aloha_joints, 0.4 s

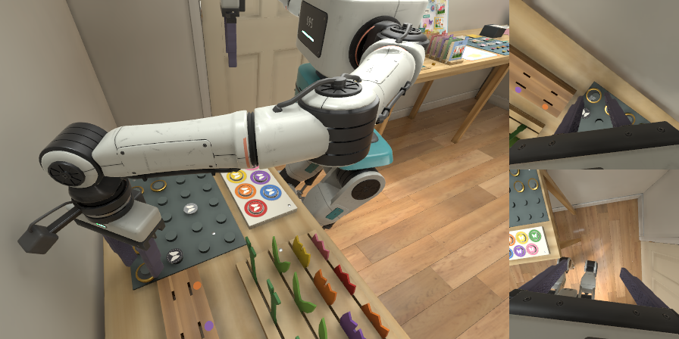R joints 116 40 -88 117 -64 97 -101, 348 -134 1030, 0 0 -100, 0 -100 0, 128. L joints 91 50 -99 57 -85 83 -111, 563 449 841, 0 0 -100, 88 -47 0, 50. Torso joints 309. Base. Camera 398 703 1285, -12 -74 -67, -99 14 2
[1.587, 0.870, -1.733, 1.000, -1.481, 1.450, -1.936, 0.39, 2.022, 0.692, -1.539, 2.045, -1.112, 1.688, -1.754, 1.00, 0.309, 0.000, 0.000, 0.000]

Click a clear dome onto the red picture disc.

[1.551, 0.863, -1.734, 0.983, -1.483, 1.415, -1.945, 0.39, 2.022, 0.692, -1.539, 2.046, -1.112, 1.688, -1.754, 1.00, 0.309, 0.000, 0.000, 0.000]
